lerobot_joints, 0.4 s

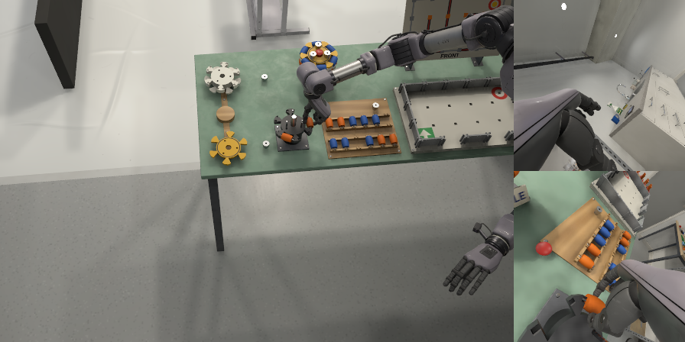R joints 7 41 69 60 -91 -162, 374 -552 894, 44 -2 -90, -71 61 -36, 15, tips 14 25 124, 22 66 126, 5 45 63, -12 43 56, -28 40 51. L joints -18 8 125 158 25 -167, 484 216 1095, 72 25 -65, -69 13 -71, 96, tips 15 12 123, 26 -105 124, 5 -106 125, -16 -106 122, -40 -102 103. Torso joints 632. Base. Camera 1246 307 2556, -30 -41 -86, -82 57 1
{"right_j1.pos": 6.9, "right_j2.pos": 41.3, "right_j3.pos": 68.8, "right_j4.pos": 60.1, "right_j5.pos": -90.6, "right_j6.pos": -162.4, "right_grip.pos": 16, "right_thumb_x.pos": 14.5, "right_thumb_y.pos": 25.5, "right_thumb_z.pos": 124.3, "right_index_x.pos": 22.2, "right_index_y.pos": 66.4, "right_index_z.pos": 125.6, "right_middle_x.pos": 5.0, "right_middle_y.pos": 44.7, "right_middle_z.pos": 62.6, "right_ring_x.pos": -11.8, "right_ring_y.pos": 42.8, "right_ring_z.pos": 55.6, "right_little_x.pos": -27.7, "right_little_y.pos": 39.9, "right_little_z.pos": 50.6, "left_j1.pos": -18.1, "left_j2.pos": 8.1, "left_j3.pos": 125.2, "left_j4.pos": 158.5, "left_j5.pos": 24.9, "left_j6.pos": -167.1, "left_grip.pos": 100, "left_thumb_x.pos": 15.0, "left_thumb_y.pos": 12.0, "left_thumb_z.pos": 123.1, "left_index_x.pos": 25.9, "left_index_y.pos": -105.4, "left_index_z.pos": 124.4, "left_middle_x.pos": 5.0, "left_middle_y.pos": -106.2, "left_middle_z.pos": 125.3, "left_ring_x.pos": -16.1, "left_ring_y.pos": -106.3, "left_ring_z.pos": 121.7, "left_little_x.pos": -39.7, "left_little_y.pos": -102.0, "left_little_z.pos": 103.2, "t1.pos": 631.9, "forward.pos": 0.0, "left.pos": 0.0, "turn_left.pos": 0.0}

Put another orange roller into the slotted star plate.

{"right_j1.pos": 6.6, "right_j2.pos": 41.6, "right_j3.pos": 69.4, "right_j4.pos": 60.5, "right_j5.pos": -90.8, "right_j6.pos": -162.0, "right_grip.pos": 19, "right_thumb_x.pos": 14.5, "right_thumb_y.pos": 22.8, "right_thumb_z.pos": 124.3, "right_index_x.pos": 22.4, "right_index_y.pos": 70.0, "right_index_z.pos": 125.6, "right_middle_x.pos": 5.0, "right_middle_y.pos": 44.1, "right_middle_z.pos": 69.3, "right_ring_x.pos": -11.8, "right_ring_y.pos": 41.7, "right_ring_z.pos": 60.8, "right_little_x.pos": -27.2, "right_little_y.pos": 38.3, "right_little_z.pos": 55.8, "left_j1.pos": -18.1, "left_j2.pos": 8.1, "left_j3.pos": 125.2, "left_j4.pos": 158.5, "left_j5.pos": 24.9, "left_j6.pos": -167.1, "left_grip.pos": 100, "left_thumb_x.pos": 15.0, "left_thumb_y.pos": 12.0, "left_thumb_z.pos": 123.1, "left_index_x.pos": 25.9, "left_index_y.pos": -105.4, "left_index_z.pos": 124.4, "left_middle_x.pos": 5.0, "left_middle_y.pos": -106.2, "left_middle_z.pos": 125.3, "left_ring_x.pos": -16.1, "left_ring_y.pos": -106.3, "left_ring_z.pos": 121.7, "left_little_x.pos": -39.7, "left_little_y.pos": -102.0, "left_little_z.pos": 103.2, "t1.pos": 631.9, "forward.pos": 0.2, "left.pos": 0.1, "turn_left.pos": 0.0}
